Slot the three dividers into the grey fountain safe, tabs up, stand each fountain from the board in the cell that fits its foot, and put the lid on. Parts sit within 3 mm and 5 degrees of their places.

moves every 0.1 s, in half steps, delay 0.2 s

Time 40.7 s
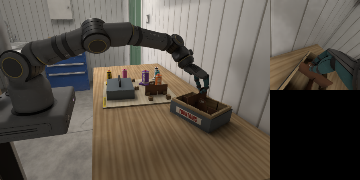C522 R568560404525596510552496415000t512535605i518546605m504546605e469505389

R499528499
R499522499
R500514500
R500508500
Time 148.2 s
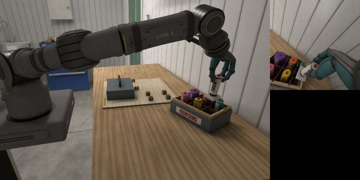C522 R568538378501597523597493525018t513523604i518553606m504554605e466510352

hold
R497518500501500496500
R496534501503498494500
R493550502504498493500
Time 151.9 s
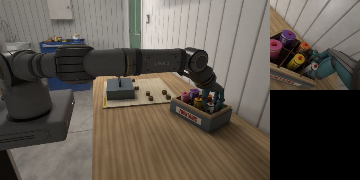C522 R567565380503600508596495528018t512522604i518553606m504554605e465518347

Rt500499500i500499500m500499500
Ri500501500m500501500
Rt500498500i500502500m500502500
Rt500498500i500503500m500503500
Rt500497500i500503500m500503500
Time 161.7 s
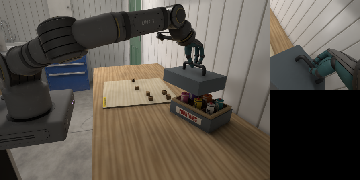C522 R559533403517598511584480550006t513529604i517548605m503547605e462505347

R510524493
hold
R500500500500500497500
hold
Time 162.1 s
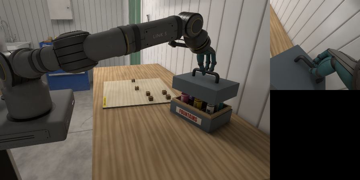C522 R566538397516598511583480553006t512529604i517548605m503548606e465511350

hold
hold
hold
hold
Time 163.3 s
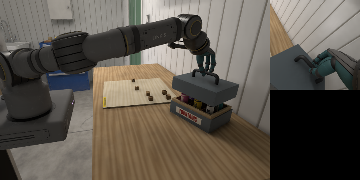C522 R566538397518598511582479553006t512529604i517548605m503548606e465511349

R497532506
R499534504
R499536501
R499536499
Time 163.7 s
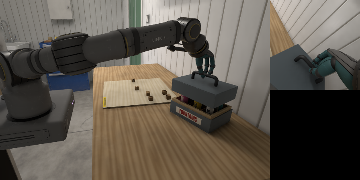C522 R566541398518598510582479554006t512529604i517548605m503548606e465512348

R499530499
R499524499
R497516500
R497514500
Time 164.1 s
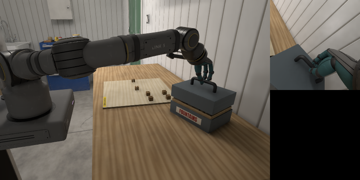C522 R566548398519598510582479554006t512529604i517548605m503548606e465514347

R499514499e499512496
R500512500e501514499
R500508500
hold
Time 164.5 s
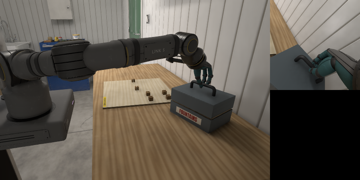C522 R566551398519598510582479554006t512529604i517548605m503548606e465515347

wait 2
R500502500t500508498i500495499m501497499
Rt500499500i500500501m500499500
Ri500501500m500501500
Rt500498500i500502500m500502500
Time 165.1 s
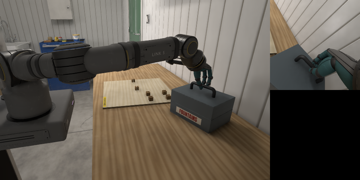C522 R566552398519598510582479554006t512529604i517547605m503548606e465517347

Rt500498500i500503499m500503500
Rt500497500i500503500m500503500
Rt501492500i500509500m500510500
Rt501489500i500512500m500512499
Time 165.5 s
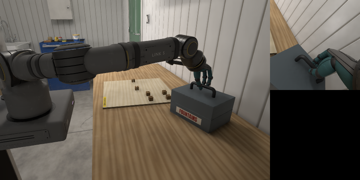C522 R566552398519598510582479554010t511527604i517549605m503550606e465517347

Rt501492500
hold
hold
hold
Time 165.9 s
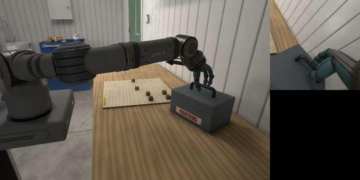C522 R566552398519598510582479554030t512518604i517560605m503561605e465517347

R499490499
R499472499
R491450497
R479428496
R460416492
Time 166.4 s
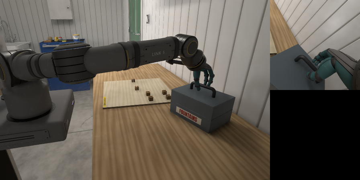C522 R566551398519598510582479554034t512516604i517562605m503563605e465516347

R445408488
R439416485e460458461
R446432487
R463454492
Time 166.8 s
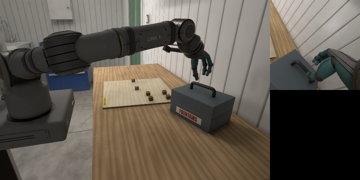C522 R561539397519598510582479554034t512516604i517562605m503563605e461509344

R482474496
hold
R497496500
hold
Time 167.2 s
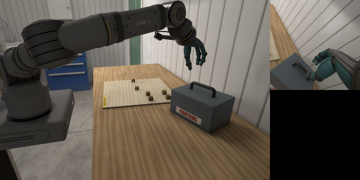C522 R554530395519598510582479554034t512516604i517562605m503563605e456505339

hold
hold
hold
hold
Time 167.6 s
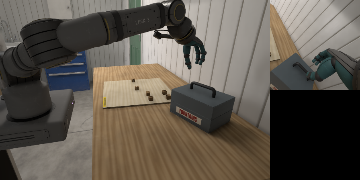C522 R553530395519598510582479554034t512516604i517562605m503563605e456505339

hold
hold
hold
hold
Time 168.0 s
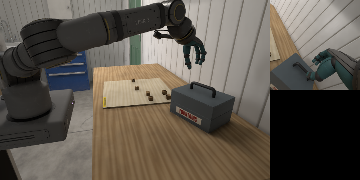C522 R553530395519598510582479554034t512516604i517562605m503563605e456505339

done
